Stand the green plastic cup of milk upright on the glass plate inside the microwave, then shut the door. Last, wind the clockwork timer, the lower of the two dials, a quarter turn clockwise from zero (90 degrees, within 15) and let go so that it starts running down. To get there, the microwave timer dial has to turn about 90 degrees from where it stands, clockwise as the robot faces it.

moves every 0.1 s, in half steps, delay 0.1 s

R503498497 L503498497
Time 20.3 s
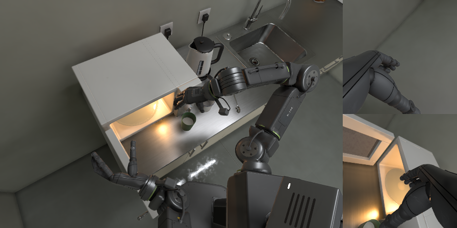C563 R523649330500600500401500513080t513490603i518589604m503590605r489590602l476588586e616622349 L469618282461493592590517540081t513510603i518411604m503411605r489410602l476412586e514594186

R503494497 L503496497
R503486497e500488500 L503486497e499488501
R503472497e500472500 L503472497e499474501
R503456497e500456500 L501454496e499456501
R503440497e499446501 L503440497e500446500
R503430497e497440500 L503430497e504438498
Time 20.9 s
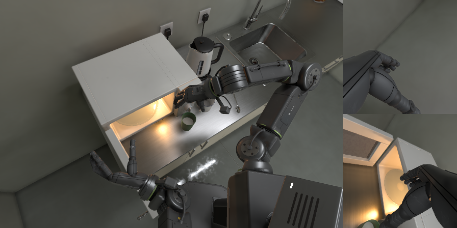C563 R523646330500600500401500513080t513490603i518589604m503590605r489590602l476588586e616619349 L469615282461493592590517540081t513510603i518411604m503411605r489410602l476412586e514591186

R503428497e496438502 L503430497e504438498
R501434499e497440500 L503434497e503440500
R501440499e499442501 L503440497e500442500
R500440497e499442501 L503440497e500442500
R501442496e500442500 L503442497e499442501
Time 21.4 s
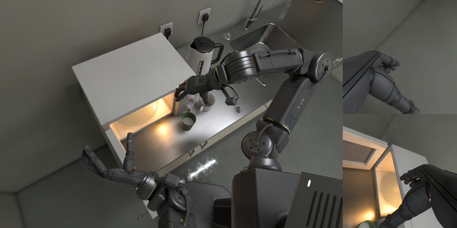C563 R524633330500600500401500513080t513490603i518589604m503590605r489590602l476588586e616608349 L469602282461493592590517540081t513510603i518411604m503411605r489410602l476412586e515579186

R503440497e500442500 L503440497e500442500
R503440497e500442500 L503440497e500442500
R503442497e500444500 L503442497e499444501
R503442497e500444500 L503442497e499444501
R503444497e500444500 L503442497e499444501
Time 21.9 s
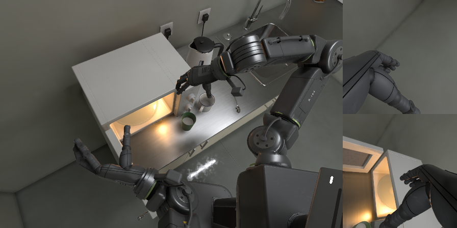C563 R523621330500600500401500513080t513490603i518589604m503590605r489590602l476588586e616596349 L469591282461493592590517540081t513510603i518411604m503411605r489410602l476412586e515568186

R503442497e500444500 L503442497e499444501
R503446497e500444500 L503446497e497444503
R503454497e503446500 L501456496e495448506
R503468497e503460500 L501470496e495462506
hold
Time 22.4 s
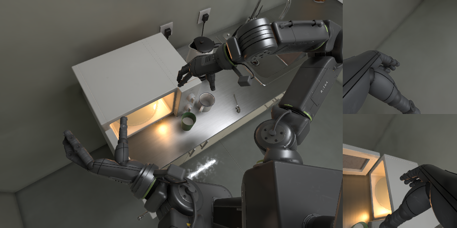C563 R523611330500600500401500513080t513490603i518589604m503590605r489590602l476588586e616585349 L469580282461493592590517540081t513510603i518411604m503411605r489410602l476412586e514557186

hold
L503496497
R501498496
hold
hold
hold
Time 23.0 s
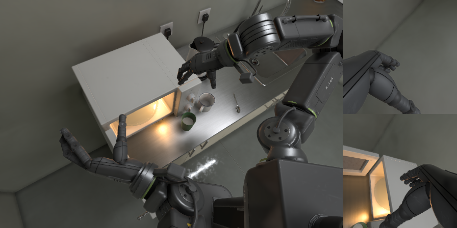C563 R523609330500600500401500513080t513490603i518589604m503590605r489590602l476588586e616582349 L469578282461493592590517540081t513510603i518411604m503411605r489410602l476412586e514554186

R497502497495500503500
R489508498488498508500
R476518497475498513500
R467526498466496518500
R459534498460496521500
R456538498457496524500
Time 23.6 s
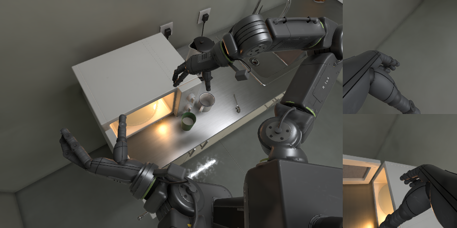C563 R519612330493599487401495512080t513490603i518589604m503590605r489590602l476588586e616586351 L469578282461493592590517540081t513510603i518411604m503411605r489410602l476412586e514554186

R453542499456498525500
R452546500458500527500
R445556499458502527500
R438566498459504528500
R430576494461506529500
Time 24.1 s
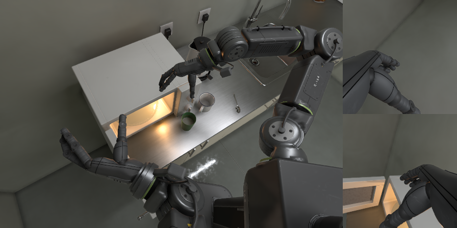C563 R508621329478588459403482514080t513490603i518589604m503590605r489590602l476588586e615595355 L469578282461493592590517540081t513510603i518411604m503411605r489410602l476412586e514554186

R426580490462508531500
R431574487469510529500
R438566485475512526500
R448558483480512522500
R455550479483512522500
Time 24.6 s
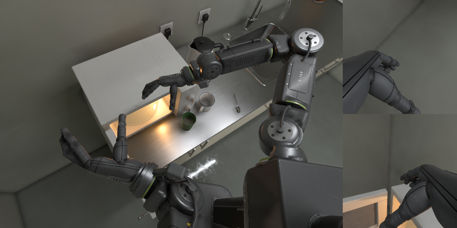C563 R494635328460571442409468525080t513490603i518589604m503590605r489590602l476588586e606601361 L468578282461493592590517540081t513510603i518411604m503411605r489410602l476412586e514554186

R459546474484512521500e416452514
R462544474484514521500e417478515
R459546474486516522500e426524520
R459550471485522526500
R461554465483526531500
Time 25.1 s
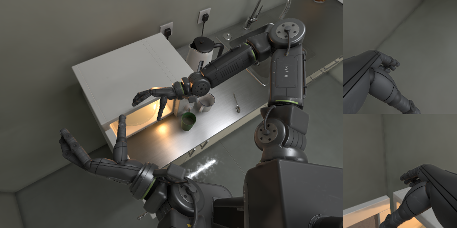C563 R484644323445557439416459536080t513490603i518589604m503590605r489590602l476588586e592596364 L469578282461493592590517540081t513510603i518411604m503411605r489410602l476412586e514554186

R468554464482532532500
R477552463482536532500
R488546465483538531500
R501542469485538529500
R515540474485540526500
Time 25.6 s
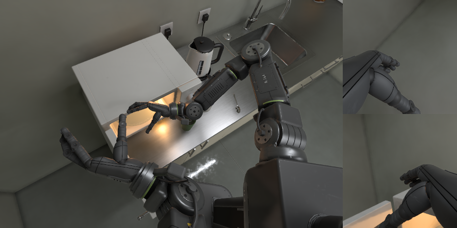C563 R478654317423536448437448558080t513490603i518589604m503590605r489590602l476588586e581619367 L469578282461493592590517540081t513510603i518411604m503411605r489410602l476412586e514554186

R527540479483542525500
R539540484482542524500
R549540487480542520500e510606461
R559540491480544517500e526606453
R568540496478544515500e543604445
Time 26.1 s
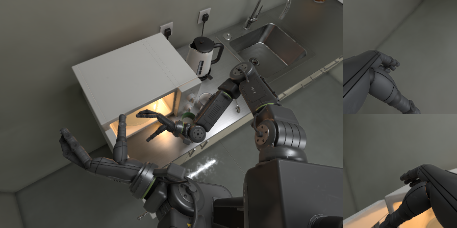C563 R483661314407518469464448578080t513490603i518589604m503590605r489590602l476588586e579641362 L469578282461493592590517540081t513510603i518411604m503411605r489410602l476412586e514554186

R572540500478544513500e560602436
R577540504477544511500e583604419
R578540508476546508500e603600402
R583542512476546506500e614590387
R586542515476546503500e618574380
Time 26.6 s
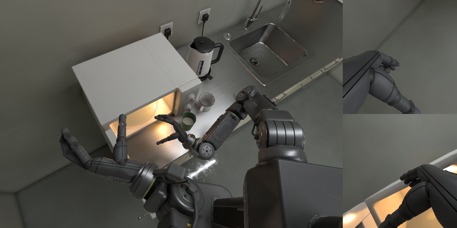C563 R497669316400508496493460591080t513490603i518589604m503590605r489590602l476588586e591661349 L469578282461493592590517540081t513510603i518411604m503411605r489410602l476412586e514554186

R589542517477546501500e613556376
R588542519476546500500e603542375
R583542521476544500500e593528374
R583544521476544497500e583518376
R581544521476544497500e575510374
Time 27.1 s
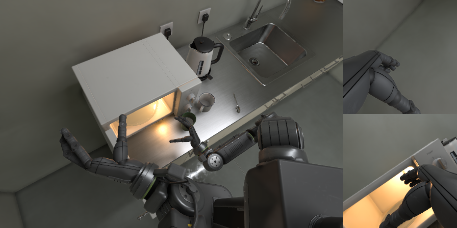C563 R513677320403509524522475594080t513490603i518589604m503590605r489590602l476588586e613672325 L469578282461493592590517540081t513510603i518411604m503411605r489410602l476412586e514554186

R575542518476544494500e561506375
R569540516476544494500e546506373
R566544516474544493500e535502368
R568552517474544493500e528496359
R573564520474544490500e520488360
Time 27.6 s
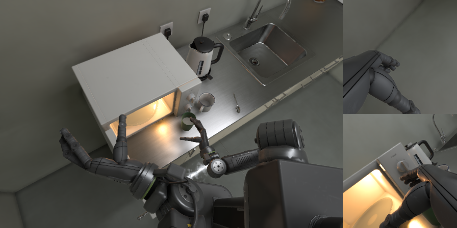C563 R528686325415518549548490587080t513490603i518589604m503590605r489590602l476588586e624673301 L469578282461493592590517540081t513510603i518411604m503411605r489410602l476412586e514554186

R579574522477544490500e513486386
R579578522477540490500e509488433
R573574520481534491500e507492468
R558560516484526494500e503496487
R540542512488518495500
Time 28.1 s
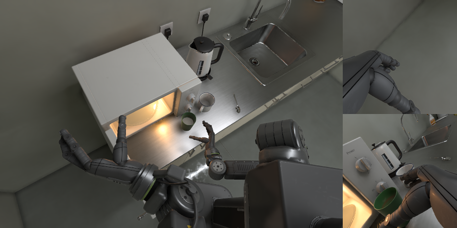C563 R542701330432532566569499572080t513490603i518589604m503590605r489590602l476588586e627671282 L469578281461493592590517540081t513510603i518411604m503411605r489410602l476412586e514554186

R523524507
R511510502497506497500
hold
hold
hold
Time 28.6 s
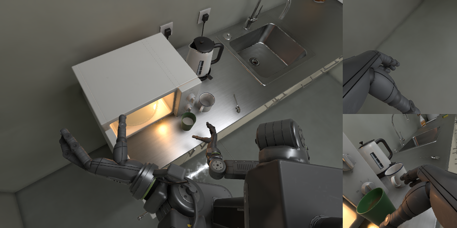C563 R546705331437536569573500568080t513490603i518589604m503590605r489590602l476588586e627671281 L469578281461493592590517540081t513510603i518411604m503411605r489410602l476412586e514554186

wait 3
R504498498
hold
hold
R501498499
hold
hold
R495504506
R488512516
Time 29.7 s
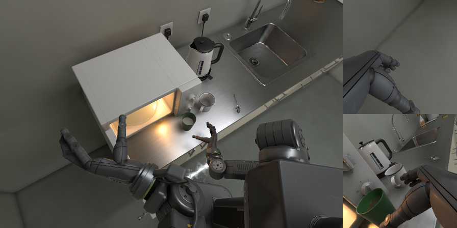C563 R546705331437536569574500568080t513490603i518589604m503590605r489590602l476588586e627671280 L469578282461493592590517540081t513510603i518411604m503411605r489410602l476412586e514554186

R475522531
R461532543e461532511
R455536551e453536511
R454536552e449536506
R456530549e451532510
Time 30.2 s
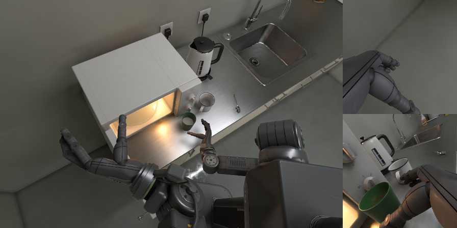C563 R540710338437535569574500568080t513490603i518589604m503590605r489590602l476588586e622676282 L469578282461493592590517540081t513510603i518411604m503411605r489410602l476412586e514554186

R460526545
R465520539
R472516531
R483510519
hold
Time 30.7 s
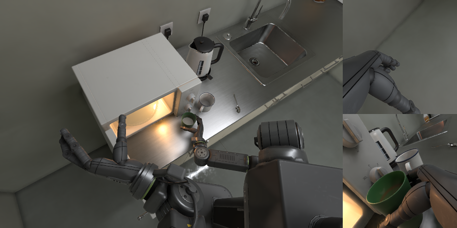C563 R533715347437535569574500568080t513490603i518589604m503590605r489590602l476588586e613681285 L469578282461493592590517540081t513510603i518411604m503411605r489410602l476412586e514554186

hold
hold
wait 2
Rt500502501i500498501m500497500r500497500l500498501
Rt500508501i500492501m500492500r500492500l500494503
Rt500511501i500488501m500488500r500488500l500492504
